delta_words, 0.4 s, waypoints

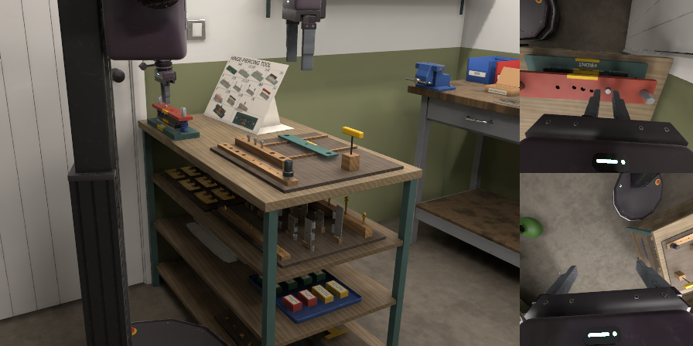R 77 125 1039, 0 100 0, -18 0 98, 110. L -376 424 2125, 2 100 2, -49 -1 87, 22. Base. Camera 1361, 0 33 95, 100 -1 0

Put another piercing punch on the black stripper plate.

R right 0 L right 70 up 11 near 46 cw 30 tipleft 1 open 4 B500500500
